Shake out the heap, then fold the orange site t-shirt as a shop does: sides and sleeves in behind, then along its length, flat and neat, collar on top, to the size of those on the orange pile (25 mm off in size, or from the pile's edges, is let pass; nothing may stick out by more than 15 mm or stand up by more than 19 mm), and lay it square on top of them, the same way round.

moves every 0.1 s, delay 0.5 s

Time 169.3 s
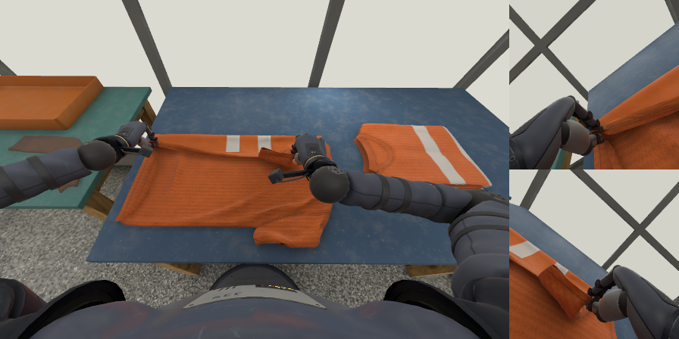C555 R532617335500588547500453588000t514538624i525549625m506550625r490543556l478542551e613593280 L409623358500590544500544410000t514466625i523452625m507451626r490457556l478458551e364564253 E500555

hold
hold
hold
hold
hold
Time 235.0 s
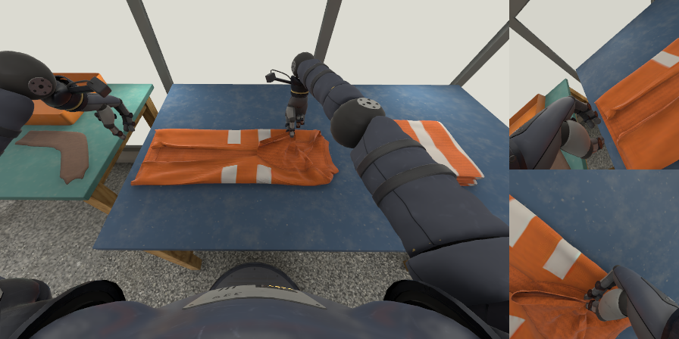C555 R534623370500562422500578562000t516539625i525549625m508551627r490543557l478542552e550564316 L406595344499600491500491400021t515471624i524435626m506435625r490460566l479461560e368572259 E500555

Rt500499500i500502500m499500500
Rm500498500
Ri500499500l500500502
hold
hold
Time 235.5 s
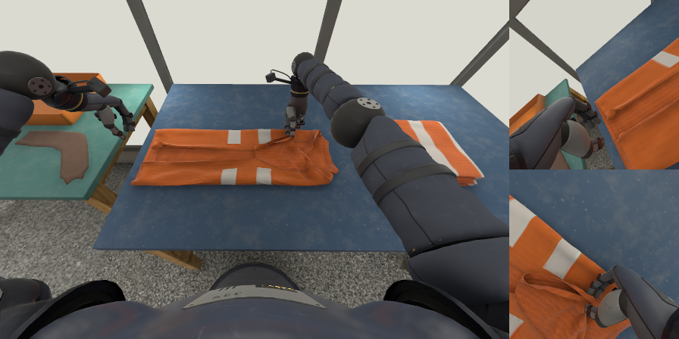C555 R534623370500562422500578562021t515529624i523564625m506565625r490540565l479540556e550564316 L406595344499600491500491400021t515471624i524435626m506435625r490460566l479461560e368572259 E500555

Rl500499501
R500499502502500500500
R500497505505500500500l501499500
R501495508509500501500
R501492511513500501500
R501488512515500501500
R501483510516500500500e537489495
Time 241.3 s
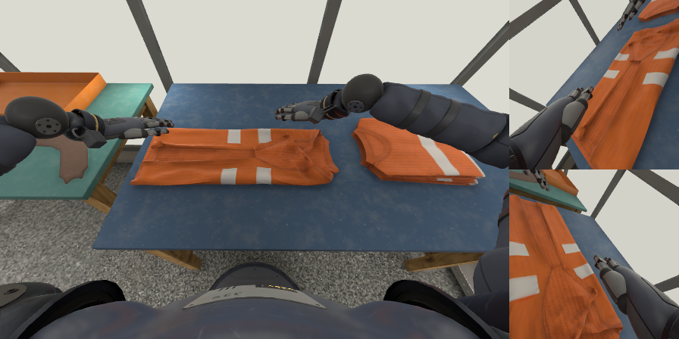C555 R532605348493600502439494579030t555604574i527644596m504654602r483645597l460623585e620561286 L425605332507600503446506416029t555396574i526357597m504346602r482355597l460377585e363566244 E500555

R488510478503487503500e503506495 L515511489504516497500
R489510479503487503500 L515511490504516497500
R490510481503486503500 L514510491504516497500
R490511482503486503500 L514511492503515497500
R487514481503490503500 L516514491503512498500
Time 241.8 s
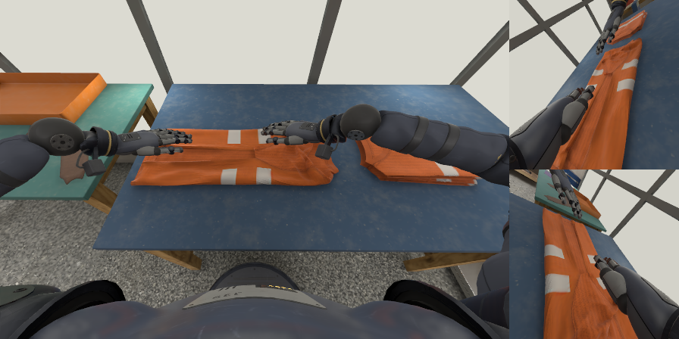C555 R524613333485599507420484557030t555604574i527644597m504654602r483645597l460623586e623566282 L436613325515599507423516439029t556396574i526357597m504346602r482355597l460377585e363569243 E500555

R484520479502494503500 L519519489502508498500
R482528481502497504500l500500499 L520527490502503496500
R482533486502499505500 L519533492502501496500
R486530491501500504500 L515530494501500496500
R490522496501500503500 L511523496
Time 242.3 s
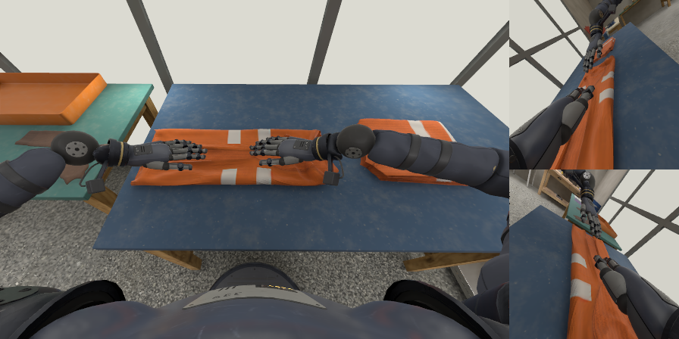C555 R518618324478597508410477537030t555604574i527644597m504654602r483645597l460623586e623569281 L443618320522597508411524462029t556396574i526357597m504346602r482355597l460377585e365577245 E500555

R495512499 L505512498501500499500
hold
R500500500 L500500500
hold
R500501500 L500501500
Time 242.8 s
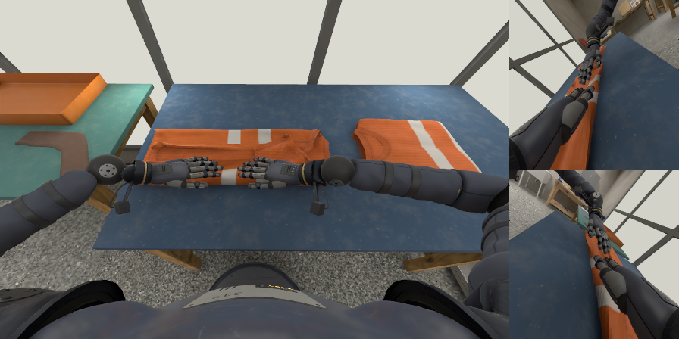C555 R509633316471595510410470532030t555604574i527644597m504654602r483645597l460622585e619581280 L453632316528595510410530467029t556396574i526357597m504346602r482355597l460377585e369586244 E500555

R499506500 L501507500
R499512500 L501513500
R500514500 L500514500499500500500
R503512500 L497511500
R509507500500501500500 L491506500
R513502500 L488501500
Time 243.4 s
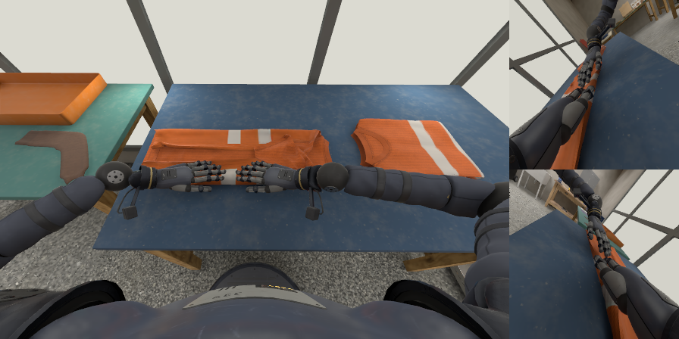C555 R508636316471595511411469532030t555604574i527644597m504654602r483645597l460623585e619582280 L454636316529595511411531468029t556396574i526357597m504346602r482355597l460377585e369588244 E500555

R509500499 L491500500
hold
hold
hold
hold
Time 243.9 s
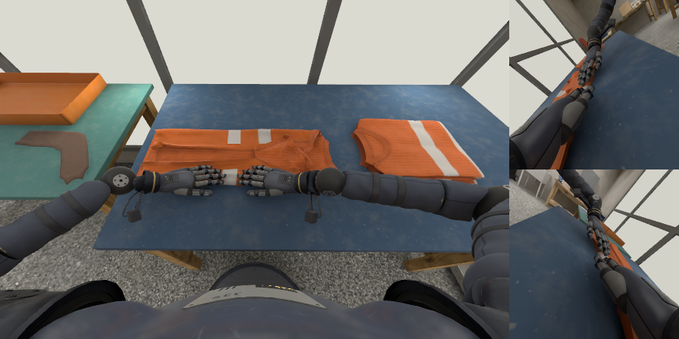C555 R511640316471595511411469533030t555604574i527644597m504654602r483645597l460623585e620583278 L451640316529595510411531467030t556396574i526357597m504346602r482355597l460377585e370589242 E500555

R506500500 L495499500
R513500500 L489500500
R519500500 L482500500
R523500500 L477500499
R526500500e512475493 L474500500e493484493
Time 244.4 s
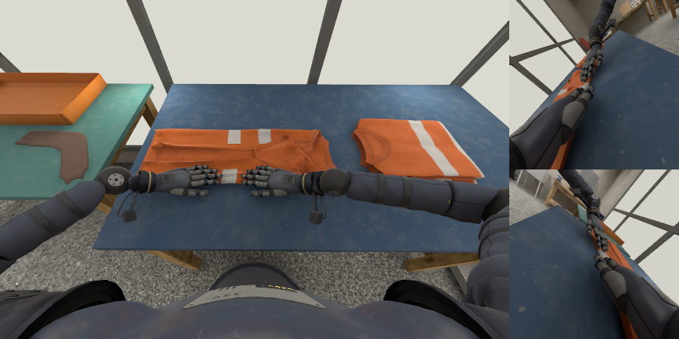C555 R512640316471595511411469533030t555604574i527644597m504654602r483645597l460623585e621582278 L450640316529595510411531467030t556396574i526357597m504346602r482355597l460377585e369588242 E500555

R527500500e511474493 L474500500
R527500501500500499500e510478491 L475500500500499500500
R527500501e510486486 L475500500
R527500500 L474500500500500500500
R526501499 L475500500
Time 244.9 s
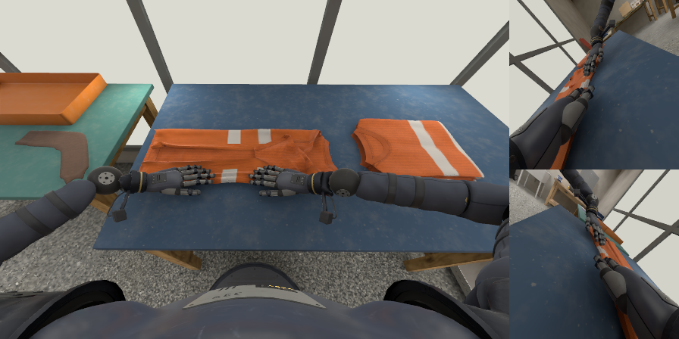C555 R521640316471595511411469533030t555604574i527644597m504654602r483645597l460623585e626574274 L441640316529595510411531468030t556396574i526357597m505346602r482355597l460377585e367583239 E500555

R526500500 L475500500
R526500500 L475500500
R526500500 L475500500
R526500500 L475501500
R526500500 L475501500
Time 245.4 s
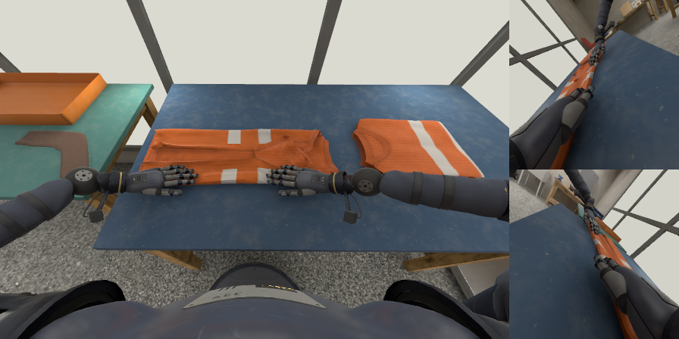C555 R536640316471595511411469533030t555604574i527644596m504654602r483645597l460623585e632568265 L428640316529595511411531467030t556396574i526357596m505346602r482355597l460377585e364576236 E500555

R526500500 L475500500
R527500501 L474500500e498492500
R527500501 L474500500
R526500500 L475500500
R526500500 L475500500
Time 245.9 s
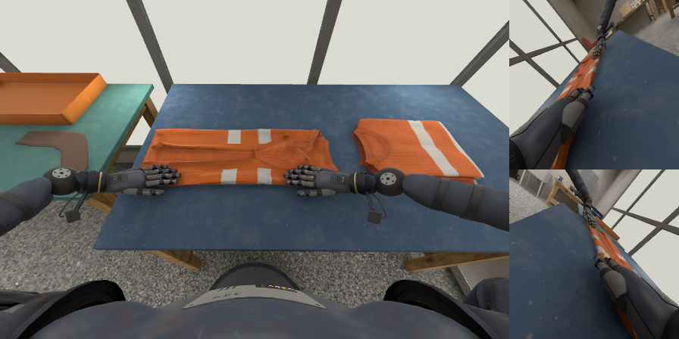C555 R550640316471595511411469533030t555604574i527644596m504654602r483645597l460623585e636567254 L414640316530595511411531467030t556396574i526357596m505346602r482355597l460377585e364573234 E500555

R526500500 L475500500
R526500500 L475500500
R526501501 L475500500
R526501500 L476500500
R521500500 L480500500
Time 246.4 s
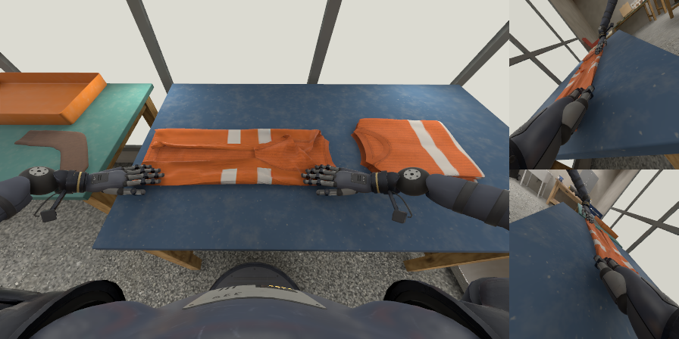C555 R564640317471595511411469533030t555604574i527644596m504654602r483645597l460623585e637563248 L400640316530595511411531467030t556396574i526357596m505346602r482355597l460377585e363571234 E500555

R515500500 L486500500
R508500500 L493500500
hold
hold
hold
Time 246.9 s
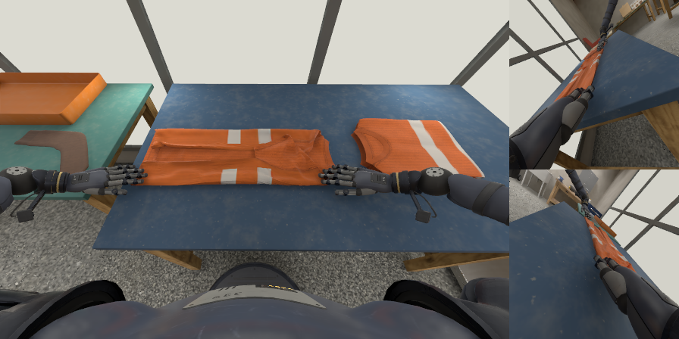C555 R578640317471595511411469533030t555604574i527644596m504654602r483645597l460623585e638561244 L387640316530595511411531467030t556396574i526357596m505346602r482355597l460377585e364573235 E500555

hold
hold
R499501500
hold
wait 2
R503494501 L497494501
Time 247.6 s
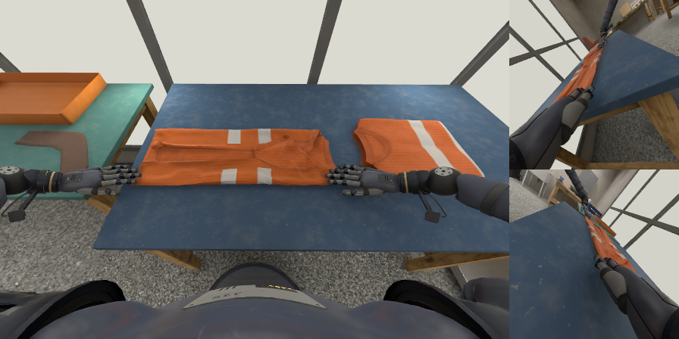C555 R581640317471595511411469533030t555604574i527644596m504654602r483645597l460623585e638561243 L384640316529595510411531467030t556396574i526357596m505346602r482355597l460377585e364574235 E500555

R506487502500499500500 L493487503
R508479503 L490479505501500500500
R509474505499500500500 L489474507501499501500
R507471508499503498500 L491471510499497503500e496478505
R505471511498505496500 L494470512498495504500e496476505
R502470514497506494500 L496470513497494506500
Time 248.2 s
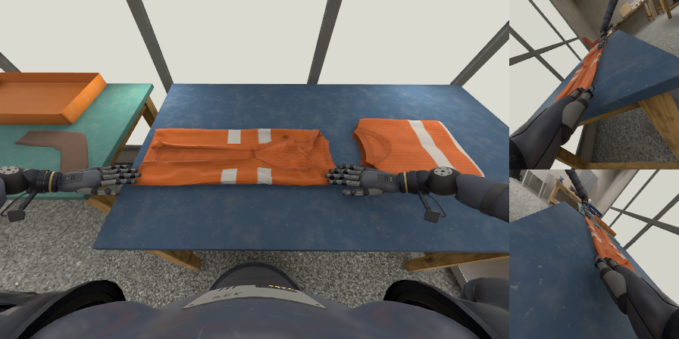C555 R582638317471595511410469532030t555604574i527644596m504654602r483645597l460623585e639560243 L382637316529595510411531467030t556396574i526357596m505346602r482355597l460377585e364573236 E500555

R501470514497507494500 L497471514497493506500
R501471514497507494500 L497471515498493506500
R500472514497506494500 L497472514498494506500
R500477512498505495500 L498477511498495505500
R500483508498504497500 L499484509498496503500
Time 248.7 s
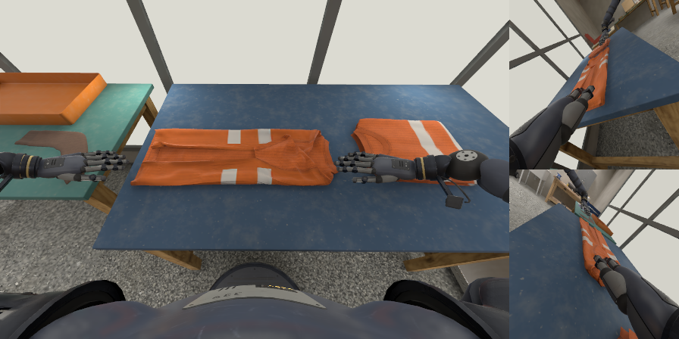C555 R585624321476597510411474537030t555604574i527644596m504654602r483645597l460623585e639556240 L378624321524596510411526462030t556396574i526357596m505346602r482355597l460377585e362562237 E500555

R500491504 L499491504
hold
L500500500
hold
hold
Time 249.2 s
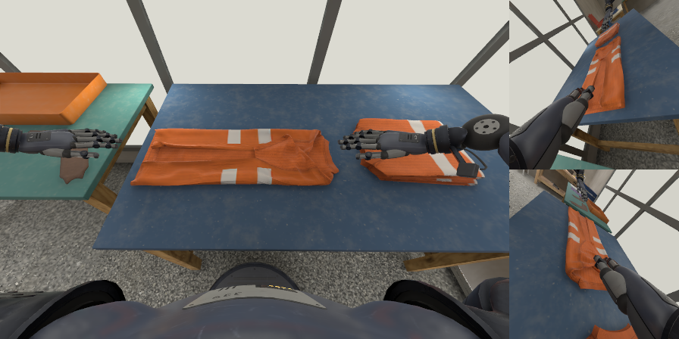C555 R586610328487599507413485548030t555604574i527644596m504654602r483645597l460623585e639556242 L376610328513599508414515451030t556396574i526357596m505346602r482355597l460377585e362561239 E500555

R495501500 L508501500
R489503499501499501500 L517503499501501499500
R483505498501498502500 L527505498501502498500
R479506498501498502500 L535506498501503498500
R476507499501498502500 L538507498501503498500
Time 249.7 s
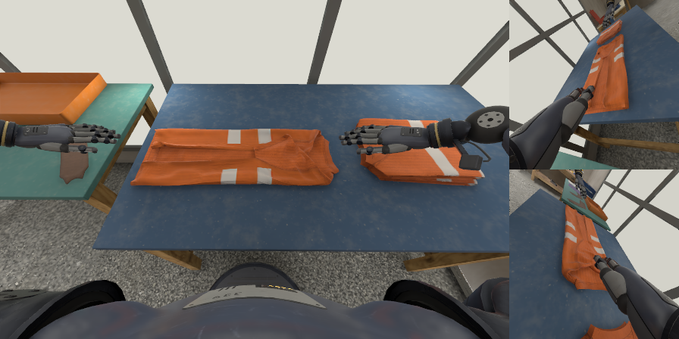C555 R586609329488599506414486549030t555604574i527644596m504654602r483645597l460623585e639556242 L376609329512599507414514450030t556396574i526357596m505346602r482355597l460377585e362562239 E500555

R476507498501498502500e500502508 L538507498501502497500
R476507498502497502500e499501508 L538506498501502497500
R477506498502497503500 L538506498501503497500
R476507498501497503500 L538507498502503497500
R476507498501498502500 L537507499502502498500
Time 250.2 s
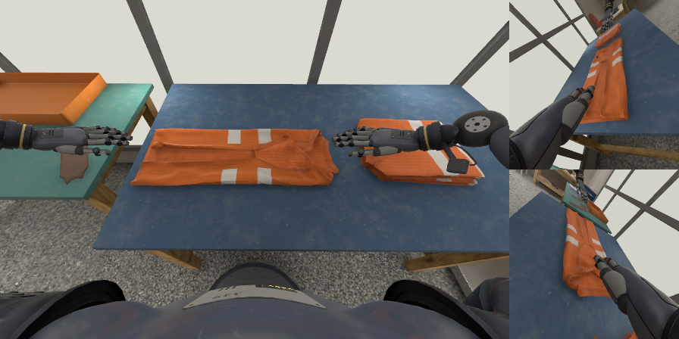C555 R578611328485599507413483546030t555604574i527644596m504654602r483645597l460623585e638558245 L389611328515599508413517453030t556396574i526357596m505346602r482355597l460377585e362558238 E500555

R476506498501498502500 L537507498501502498500
R477506498501498503500 L538506498501503497500
R477507499502497503500 L538506498501503497500
R476507498502497502500 L538507498501503497500e506520510
R476507498501498502500 L538507498501503497500
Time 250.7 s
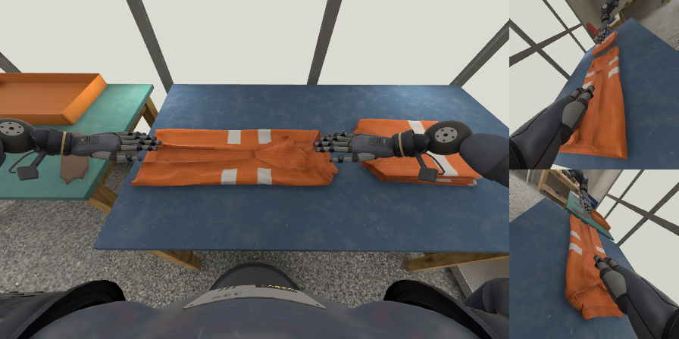C555 R565615327480598509412478542030t555604574i527644596m504654602r483645597l460623585e637560250 L410615327519598510412522458030t556396574i526357597m505346602r482355597l460377585e362566239 E500555

R476507498501498503500 L538507498502503497500
R476508498501497503500e495506514 L537508498502503497500
R475510498502497503500 L536510498501503497500
R473513498502498502500 L535513498
R472517497501499502500 L534517497501500498500
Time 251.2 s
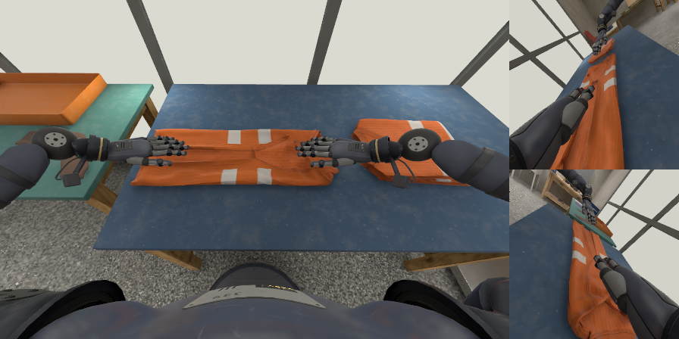C555 R550619326475596510411473537030t555604574i527644596m504654602r483645597l460623585e635564256 L433619326525596510411527463030t556396574i526357596m505346602r482355597l460377585e366578244 E500555

R471521498 L530521497501500498500
R472525497500500502500 L526525497501500498500
R473526498 L523527498
R476527498501500501500e487515517 L520527498501500499500
R486525499e490511512 L512524499
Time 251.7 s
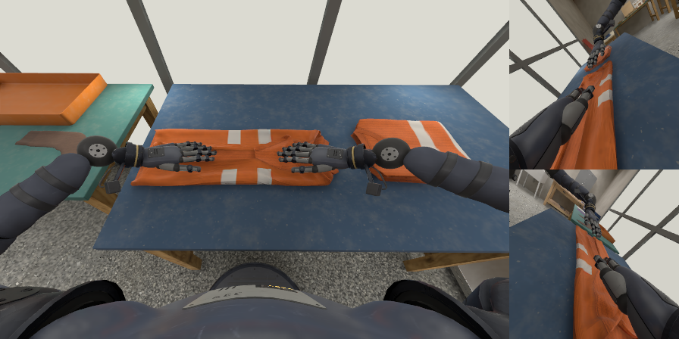C555 R536626325471595511411468532030t555604574i527644596m504654602r483645597l460623585e632570265 L453626325529595511411531467030t556396574i526357596m505346602r482355597l460377585e372590249 E500555

R495520499 L504520499500500499500
R500511499 L500512500
hold
hold
hold
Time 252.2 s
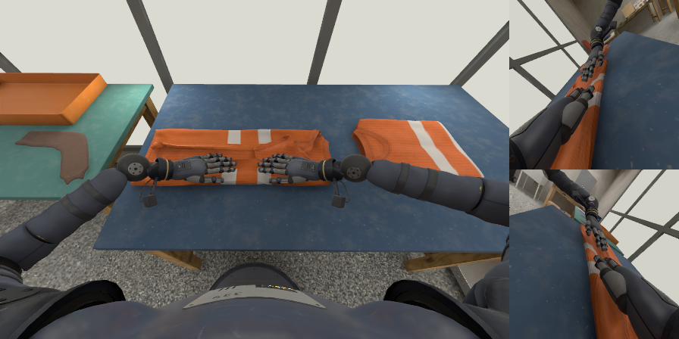C555 R523638324469594512411466532030t555604574i527644596m504654602r483645597l460623585e625578274 L464638324531594512411533468030t556396574i526357596m505346602r482355597l460377585e378601251 E500555

Li501500501
hold
L499500498
R500500498
R500500497500500501500 L500499497
R500500496 L500499496
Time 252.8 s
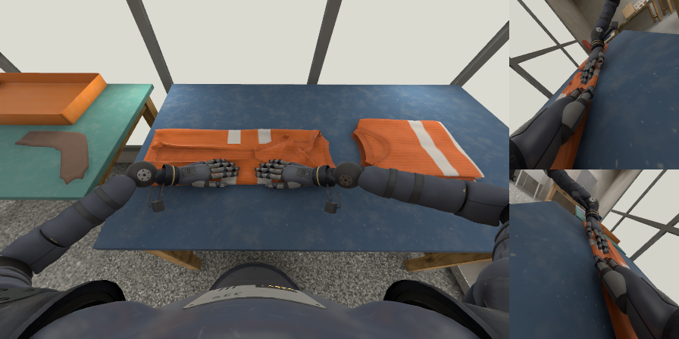C555 R523642324468594512411466532030t555604574i527644596m504654602r483645597l460623585e624579274 L464642324532594512412534467030t556396574i526356596m505346602r482355597l460377585e379602250 E500555

R500500495 L500500495i500501500
R500500495 L500500495
R500500495 L500500495i499500500
R500500496 L500500496
R500500497 L500500496
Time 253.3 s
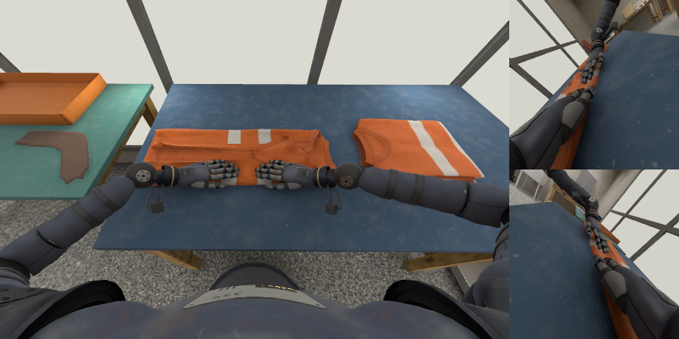C555 R523642323468594512412466532030t555604574i527644596m504654602r483645597l460623585e625579273 L464642323532594512412534467030t556396574i527356597m505346602r482355597l460377585e378602249 E500555

R500500497 L500500497
hold
hold
hold
R501492500 L499492500
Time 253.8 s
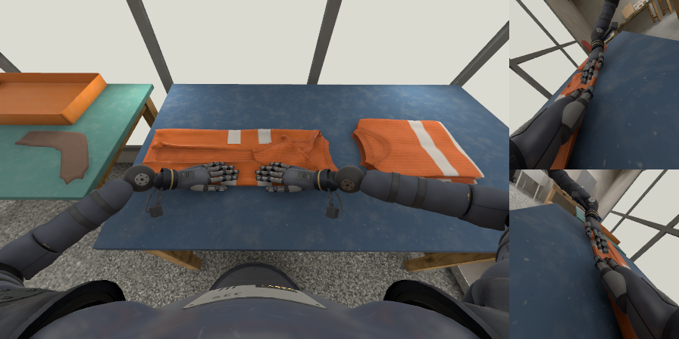C555 R523642321468594512412465532030t555604574i526644596m504654602r483645597l460623585e625579272 L464642320532594512412534467030t556396574i526356597m505346602r482355597l460377585e377601248 E500555

R502483500 L498483500500501500500
R506475501 L493475500
R510471501499501500500 L488471501
R516473503498502498500 L480473504499498502500
R521478505498503496500 L474478505498497504500
R523481506498504496500 L470481506498496504500
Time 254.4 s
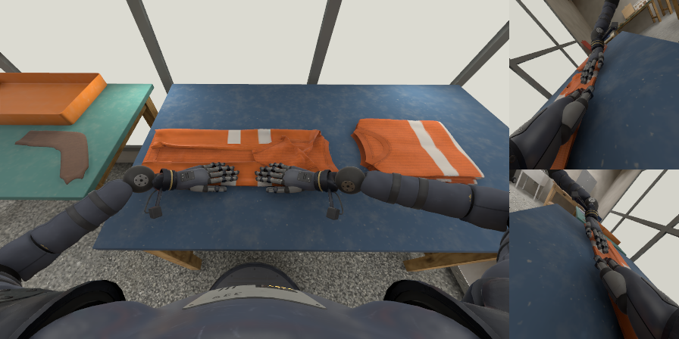C555 R523640320468594512412465532030t555604574i526644596m504654602r483645597l460623585e626577271 L464640320532594512412534468030t556396574i526356597m505346602r482355597l460377585e376599248 E500555

R524482506498504496500 L469482506498496504500
R525482506498503496500 L469483506498497504500
R525483506498503496500 L469483506498497504500
R524483506498504496500 L469483506498496504500
R524483506498504496500 L469483506498496504500
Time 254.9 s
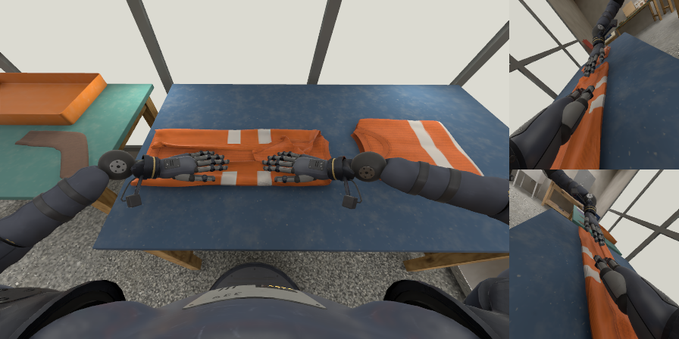C555 R531627322472595511412469536030t555604574i526644596m504654602r483645597l460623585e631569266 L454627322528595511411530465030t556396574i526356597m505346602r482355597l460377585e370588247 E500555

R524483506498503497500 L469483506498497503500
R525483506498503497500 L468483507499497503500
R525483506498503496500 L468483506499497504500
R524483506499503496500 L470483506498497504500
R519486505499503497500 L476486505498497503500
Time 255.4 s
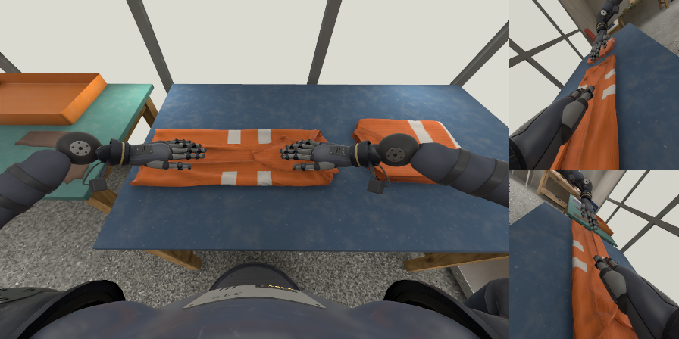C555 R545617325479597510413477543030t555604574i526644596m504654602r483645597l460623585e635563259 L436617325521597509412523458030t556396574i526356597m505346602r482355597l460377585e365576244 E500555

R513491503499502498500 L482491503499498503500
R507495502499501498500 L490496501
hold
hold
R500501500
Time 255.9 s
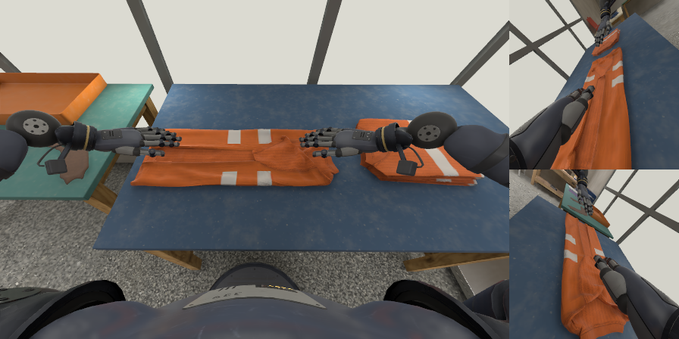C555 R558608328486599508414484548030t555604574i526644596m504654602r483645597l460623585e637559253 L420608328514599508414516452030t556396574i526356597m505346602r482355597l460377585e363567242 E500555

L501500500
hold
Rt503498501i500498502m500499500
Rt519481512i499490511m500493507r500491508l500499502
Rt522452530i498478520m501479516r502453523l502478516
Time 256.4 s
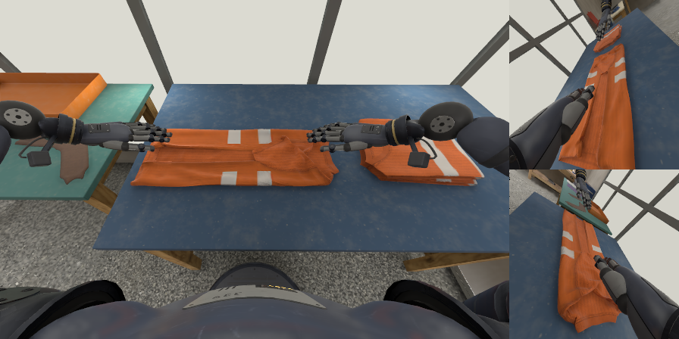C555 R561607329488599507414486550030t555604574i526644596m504654602r483645597l460623585e637559253 L416607328512599507414514451030t556396574i526356597m505346602r482355597l460377585e363566241 E500555

Rt501424545i498470523m502464520r505410506l511437514
Rt457409540i498472517m502462516r507409467l517421485
Rt445427523m501476508r506442450l515440463
Rt457457505i500492503m500487502r503482463l510476464
Rt481480497l505497483
Rt489492498i500503499r500500494l502500494
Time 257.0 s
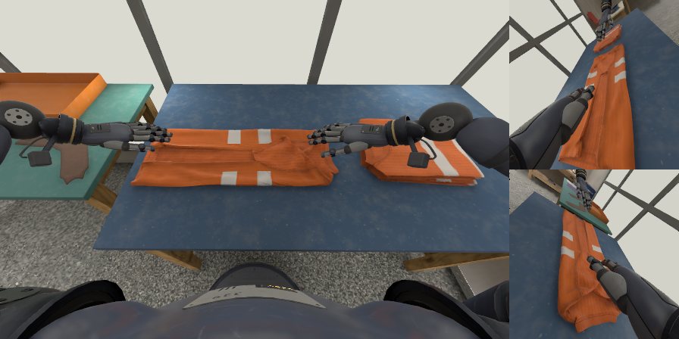C555 R561607329488599507414486550044t576576593i525630611m505640614r484617616l461611595e637559253 L416607329512599507414514451030t556396574i526356597m505346602r482355597l460377585e363566242 E500555

Rl501501496 Lt503502501i500502502m500501501
Rl500501497 Lt518519511i500510510m500507506r500509508l500501501
Rt498500500l500500498 Lt521547530i499521519m501519515r502548523l502517512
Rl500500499 Lt501576544i498529522m502534520r506591505l510559515
Lt458591541i498528518m502534516r507591466l518580486
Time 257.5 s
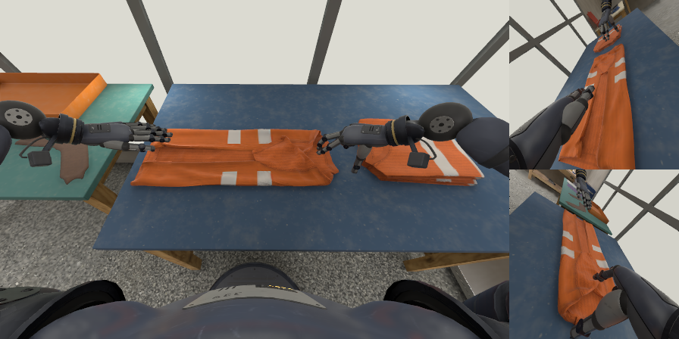C555 R561607329488599507414486550096t522490624i524602625m506606625r490540570l478538563e637559253 L416607329512599507414514451030t556396574i526356597m505346602r482355597l460377585e363566242 E500555

Lt445574523m501525509r505556447l515562464
Lt456543506i499509504m500515503l512526460
Lt480520497l506503481
Lt492508497l502501494
Lt493504499r500501499l501500498 B500500503
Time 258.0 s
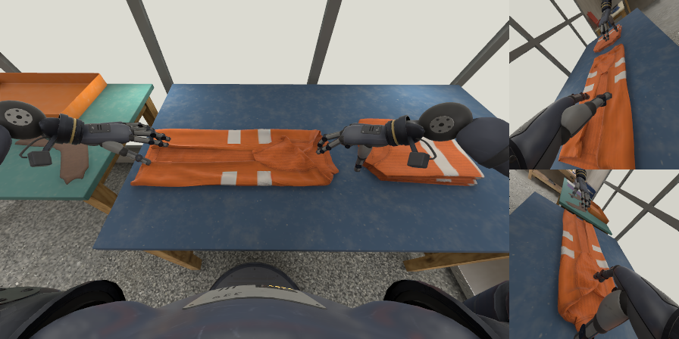C555 R561607329488599507414486550096t515488623i523605625m506606625r490540566l479539560e637559253 L416607329512599507414514451060t573451610i525380618m506372620r486425616l466415603e363566242 E500555

B501500512
B501500525
L499500500 B502500538
R498499500 L498500500 B503500549
L498500499500499500500 B503500558
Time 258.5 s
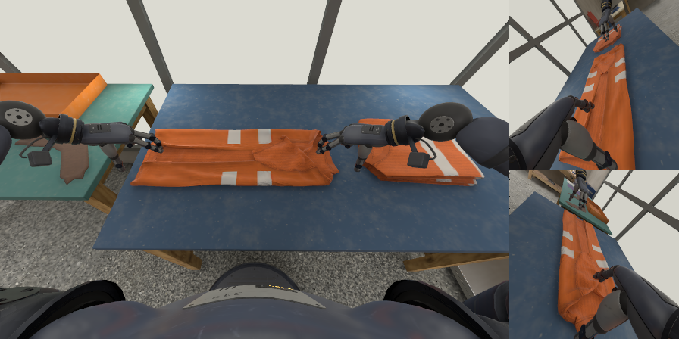C555 R561607329488599507414486550096t515488623i523605625m506606625r490540566l478539560e637559253 L416607329512599507414514451096t520512623i524394624m506393625r490459567l479461561e363566241 E500555

R499500501 B503500566
B504500572
B504500576
B504500577
B504500576
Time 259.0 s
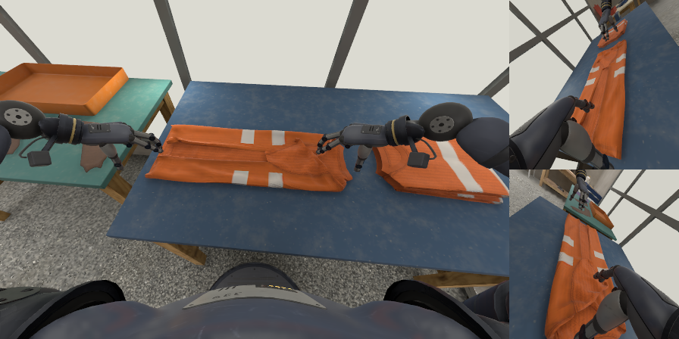C555 R561607329488599507414486550096t515488623i523605625m506606625r490540566l478539560e636559257 L416606329512599507414514451096t515512623i524394624m506393625r490460566l479461560e362565238 E500555

B504500572
B504500566
B503500559
B503500550
B502500539
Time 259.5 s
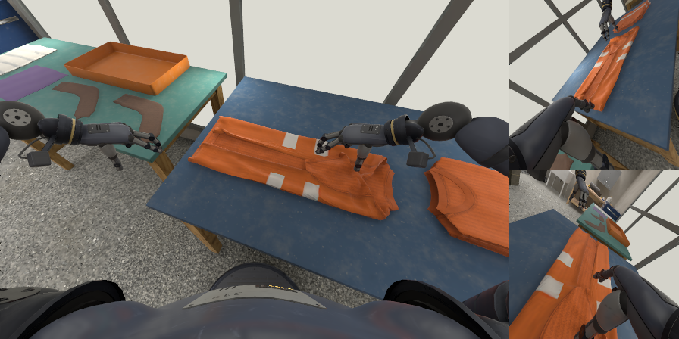C555 R561607329488599507414486550096t515488623i523605625m506606625r490540566l478539560e636559257 L416607328512599507414514450096t515512623i524394624m506393625r490460566l479461560e362565237 E500555

B502500526
R501500499 L501500501 B501500513
R502500499 L502499501
hold
hold
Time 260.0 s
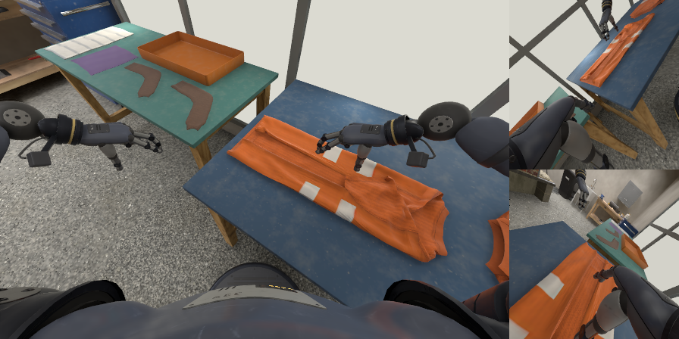C555 R561607329488599507414486550096t515488623i523605625m506606625r490540566l478539560e636559255 L416607328512599507414514450096t515512623i524394624m506393625r490460566l479461560e362565239 E500555

hold
hold
R497500507500500499500t500505501i500495500m500494500 L508500504500503500500t500493501i500505501m500505500
R494500515500501499500t500512501i500488500m500487500 L517500509500507500500t500486501i500512501m500512500
R489500524500502498500i500489500m500487500 L528501515501511500500t500485501i500513501m500512500
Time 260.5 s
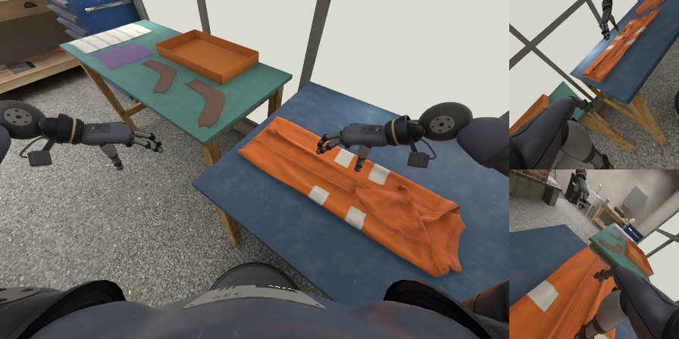C555 R561607329488599507414486550096t515488623i523605625m506606625r490540566l478539560e637559253 L416606329512599507414514450096t515512623i524394624m506393625r490460566l479461560e362565241 E500555

R487501531500502497500t500513500m500487500 L535501519501514500500i500512500m500512500
R486501533500502496500t500513500i501491499m500487500 L539501520501515500500i500512500m500512500
R486500533501502496500t500514500i501488500m500488500 L540500520501516500500i500512500m500512500
R486500532501502497500t500514500i500487500m500488500 L539500520501516500500t500499498i500512500m500512500
R486500532501502497500t500501500i500497500m500497500 L539501520501516500500t500491500i500510500m500511500
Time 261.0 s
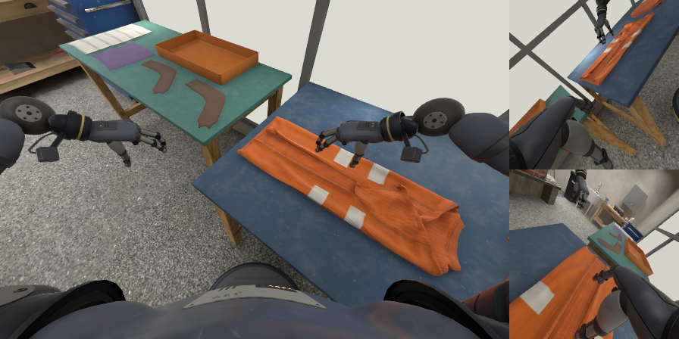C555 R559607335490599507415488551081t515498624i523593626m506595625r490540566l478539560e635560260 L423606332512599507410514459083t515502624i523405625m506403625r490460566l479461560e366577250 E500555

R485501533501502497500t500508500i499496500m500496500r500500499l500500499e481499530 L539501519501516500500t500488500i500505500m500505500
R485501533501502497500t500501500i500497500m500497500l501500500 L538501519501516500500t500489500i500503500m500505500
R486501532501502496500t500503500i500495500m500496500 L537501518502516500500t500501500m500501500
R486502530501502496500t500502500i500498500m500499500 L536502517502516500500t500494499i500506499m500507499r500500499l500500498
R486501529501503497500t501516497i499493499m500493498r500500498l500500498 L534502516501516500500t500498500i500501500m500501500r500499500l500500499
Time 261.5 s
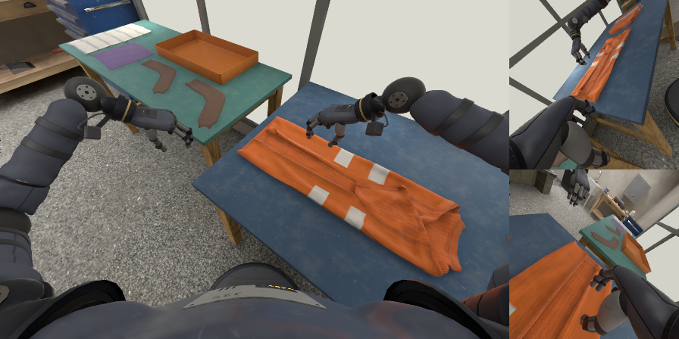C555 R551607352496600507416493554049t515515624i524580625m506578625r490540566l478539560e626564278 L444607343514599504402514488057t515494625i523423625m506421625r490460566l479461560e382589275 E500555

R486502528500503497500t500502500i500498500m500499500r500500501l499500500 L533503515501516500500t500492499i500503499m500503499r500500499
R484505529500502496500t500507499i500495500m500496500r500500499l500500499 L533505513501515500500t500498500i500497500m500498500r500500501l500500501
R482507530500501496500t499493501i501502500m500503501r500500501l500500501 L534507512501514500500
R479510532500501496500 L534510511501513501500
R476513533500502496500 L534513508501514501500
